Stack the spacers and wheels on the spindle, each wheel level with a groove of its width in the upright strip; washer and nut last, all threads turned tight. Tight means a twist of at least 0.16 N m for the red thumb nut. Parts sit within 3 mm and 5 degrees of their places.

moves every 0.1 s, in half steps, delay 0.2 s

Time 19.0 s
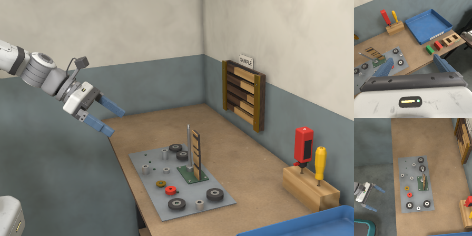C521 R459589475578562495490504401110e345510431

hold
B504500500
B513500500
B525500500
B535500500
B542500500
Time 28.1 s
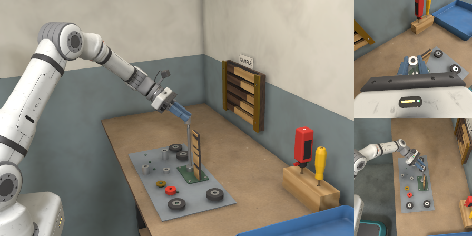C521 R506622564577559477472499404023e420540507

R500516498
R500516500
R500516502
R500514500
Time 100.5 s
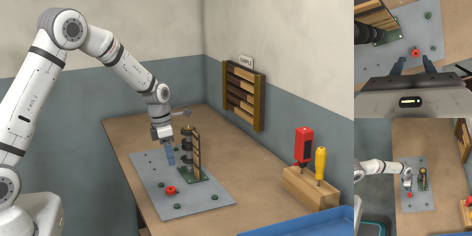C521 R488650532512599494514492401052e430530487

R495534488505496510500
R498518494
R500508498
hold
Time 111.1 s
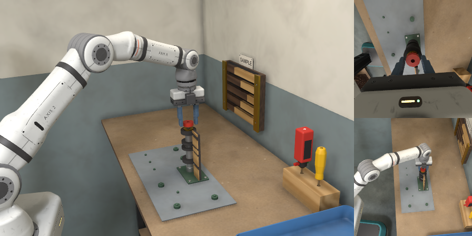C521 R505628564500600500593500537044e441547500

R500498500500382500500
R500500500500382500500
R500500500500382500500
R500500500500382500500
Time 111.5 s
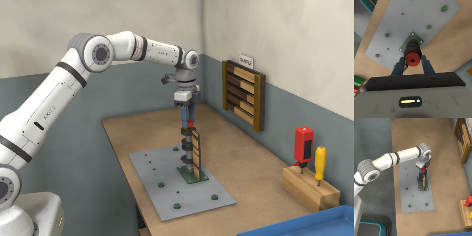C521 R505628564500600500536500593044e441547500

R498498500500382500500
R498500500500380500500
R500500500500380500500
R500500500500382500500
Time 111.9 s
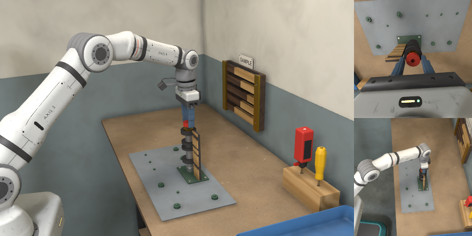C521 R505628564501600500456500590044e441547500

R500500500500382500500
R500500500500382500500
R500500498500382500500
R500500498500382500500
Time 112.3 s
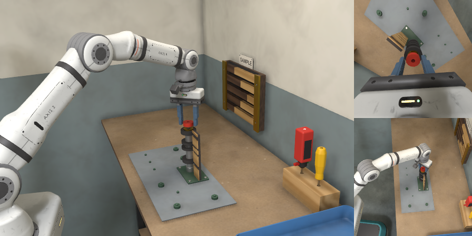C521 R505628565500600500404500528044e441547500

R500498500500382500500
R500498500500382500500
R500500500500382500500
R500500500500382500500
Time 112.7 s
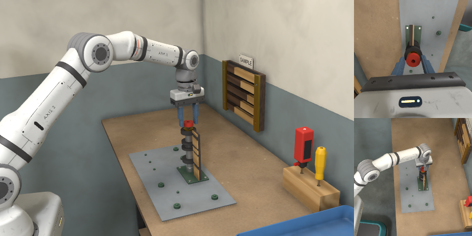C521 R505628564500600501414500449044e441547500

R500500500500382498500
R500500500500382498500
R498498500500382500500
R498498500500388500500
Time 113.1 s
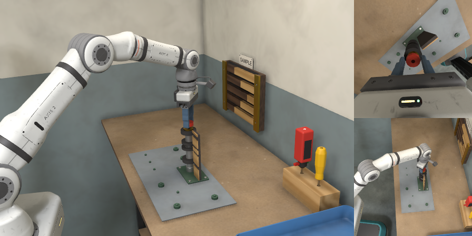C521 R505628564500600500479500402044e441547500

R500500500500426500500
hold
hold
hold
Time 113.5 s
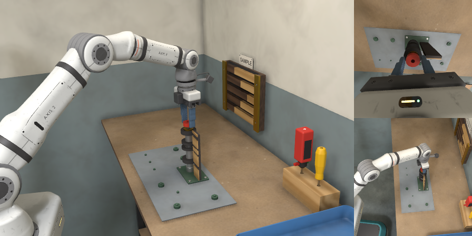C521 R505628564500600500549500413044e441547500

R500498500500500500460
R500498500500500500460
R500500500500500500460
R500500500500500500462
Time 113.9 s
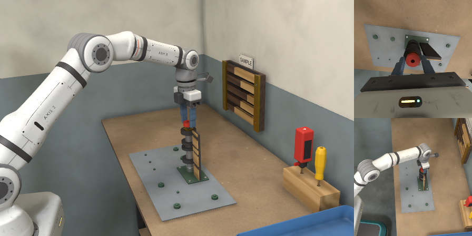C521 R505628564500600500551500414042e441547500

hold
hold
R500500500500526500500
R500500500500568500500
R500500500500604500500
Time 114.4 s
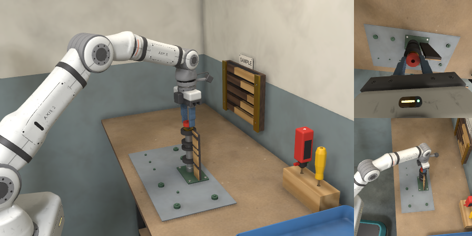C521 R505628564500600500551500414037e441547500

R500500500500616500500
R500500500500618500500
R500500500500618500500
R500500500500618500500
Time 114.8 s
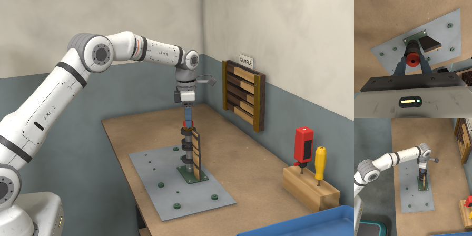C521 R505628564500600500492500400037e441547500

R500500500500618500500
R500500500500620500500
R500500500500620500500
R500500500500618500500
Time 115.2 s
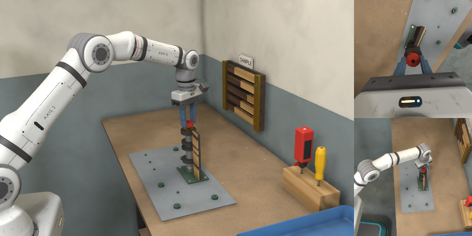C521 R505628564500600500422500438037e441547500

R500500500500618500500
R500500502500618500500
R500500502500618500500
R500500502500618500500
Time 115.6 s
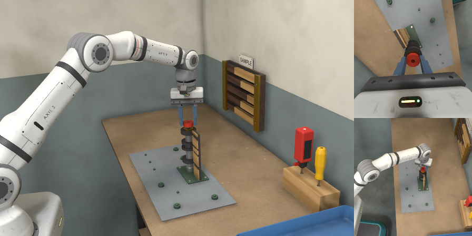C521 R505628564500600500401500515037e441547500

R500500500500620500500
R502500500500620500500
R502500500500618500500
R502500500500618500500
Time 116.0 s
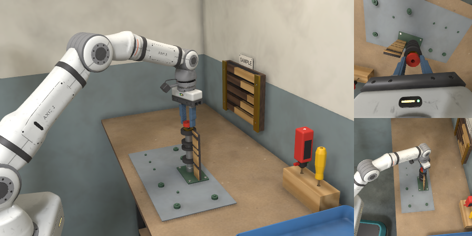C521 R504628564500600500444500583037e441547500

R502500500500618500500
R502500500500618500500
R502500500500618500500
R502500500500620500500
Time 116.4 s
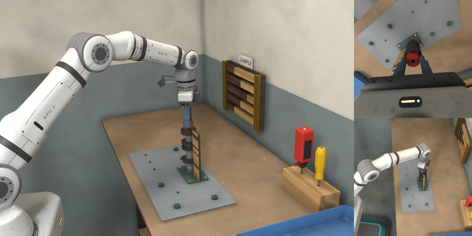C521 R504628564500600500513500599037e441547500

R502500500500620500500
R502500500500618500500
R502500500500618500500
R500500498500618500500
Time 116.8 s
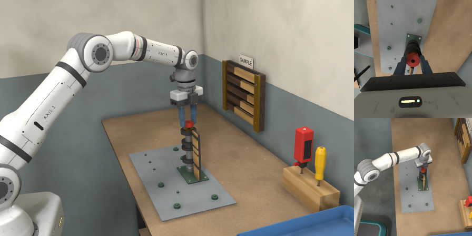C521 R505628565500600500587500549037e441547500

R500500498500618500500
R500500498500594500500
R500500498500550500500
R500500500500516500500
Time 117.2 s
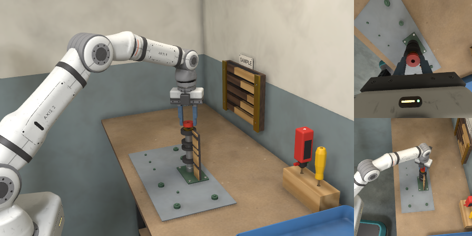C521 R505628565500600500595500469037e441547500

hold
hold
R500500500500500500510
R500500500500500500507
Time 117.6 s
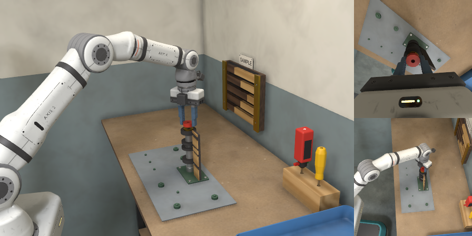C521 R505628565500600500586500449037e441547500

hold
hold
R500500500500492500500
R500500500500454500500
R500500500500412500500
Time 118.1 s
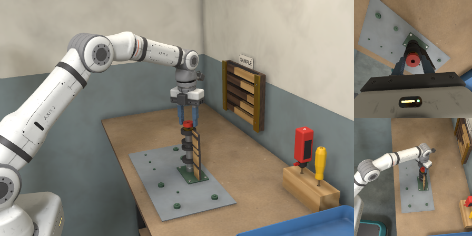C521 R505628565500600500586500449044e441547500

R500498500500388500500
R500498498500382500500
R500498500500382500500
R500500500500382500500
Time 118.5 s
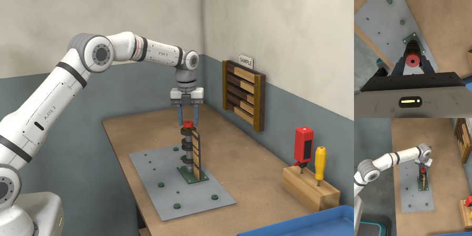C521 R505628565500600500600500496044e441548500

R498500500500382500500
R498500500500382500500
R498500500500382500500
R500500500500382500500
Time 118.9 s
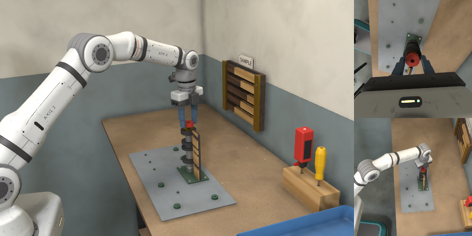C521 R505628565500600500571500571044e441547500

R500500500500382500500
R500498498500382500500
R500500498498382500500
R500500500498382500500
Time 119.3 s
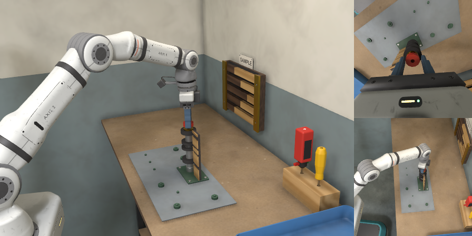C521 R505628565500600500496500600044e441547500

R500500500500382500500
R500498500500382500500
R500498498500382500500
R498500500500382500500
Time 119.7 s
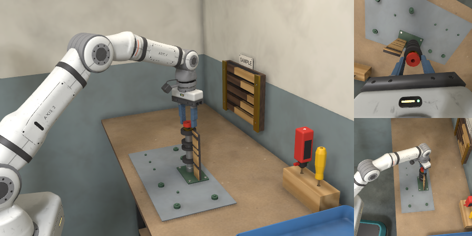C521 R505628565500600500424500565044e441547500

R498500500500382500500
R500500500500382500500
R500500500500382500500
R500500500500382500500
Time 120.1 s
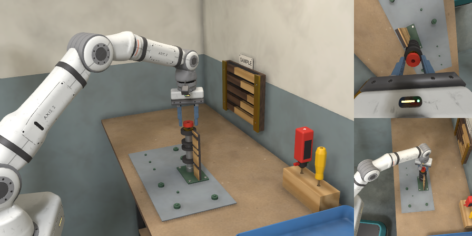C521 R505628564500600500401500489044e441547500

R500498500500382500500
R500498500500382500500
R500500500500384500500
R500500500500384500500
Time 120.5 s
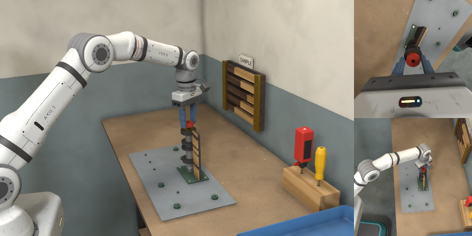C521 R505628564500600500441500419044e441547500

R500500500500382500500
R500500500502388500500
R500500500502428500500
R500498500500470500500
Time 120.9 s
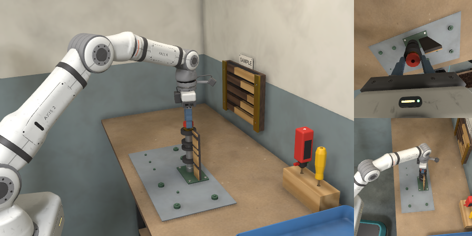C521 R505628564500600500518500402044e441548500

hold
hold
hold
R498500498500500500460
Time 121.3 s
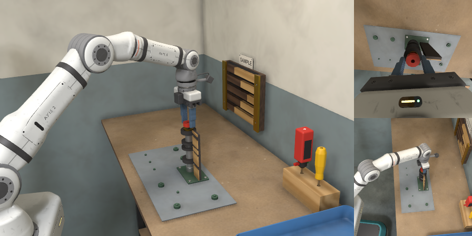C521 R505628564500600500549500413044e441548500

R498500500500500500460
R500500500500500500460
R500498500500500500462
hold
hold
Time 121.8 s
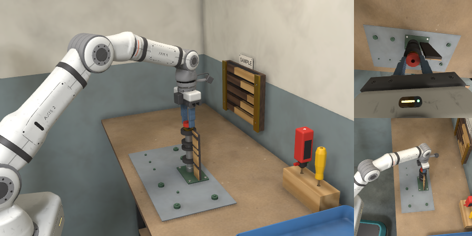C521 R505628564500600500549500413036e441548500

R500498500500526500500
R500500500500570500500
R500500500500604498500
R500500500500616500500
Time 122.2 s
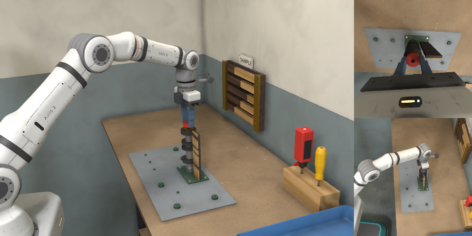C521 R505628564499600500538500408035e441548500

R500500500500618500500
R500500500500618500500
R500500500500618500500
R500500500500618500500
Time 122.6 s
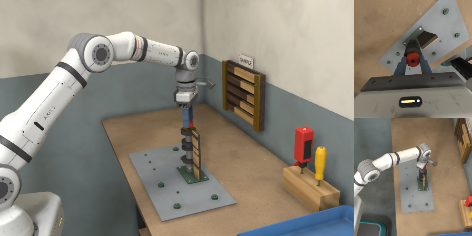C521 R505628564500600500460500408035e441547500

R500500500500618500500
R498500500500618500500
R498500500500618500500
R498500500500618500500
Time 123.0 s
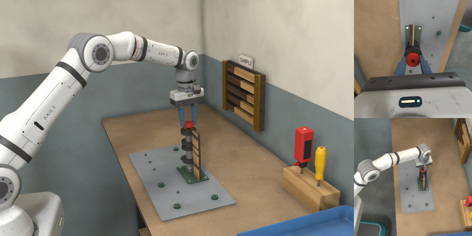C521 R505628564500600500406500466035e441547500

R498500500500618500500
R498500500500618500500
R498500500500618500500
R498500500500618500500
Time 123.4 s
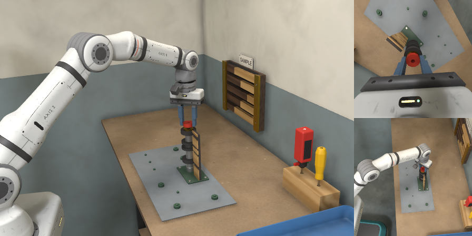C521 R505629564500600500411500546035e441547500

R498500500500618500500
R498500500500618500500
R498500500500618502500
R498500502500618502500
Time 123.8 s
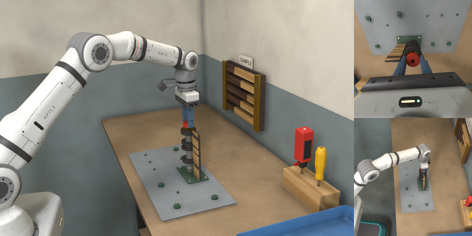C521 R505629564501600500473500596035e440547500

R500500502500618500500
R500500502500618500500
R500500502500618500500
R500500502500618500500
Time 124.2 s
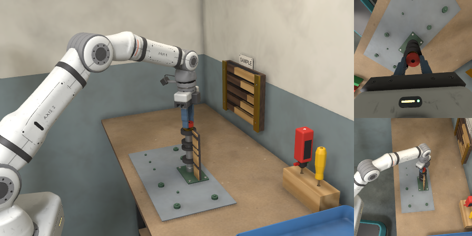C521 R505629564500600500552500585035e441547500

R500500502500618500500
R500500500500618500500
R500500500500618500500
R500500500500620500500
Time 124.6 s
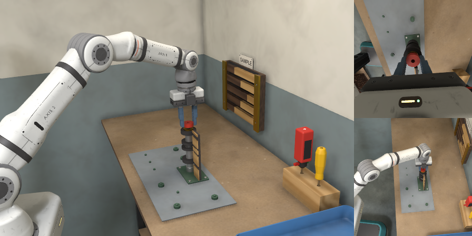C521 R505629564500600500598500520035e441547500

R500500500500594500500
R500500500500550500500
hold
hold
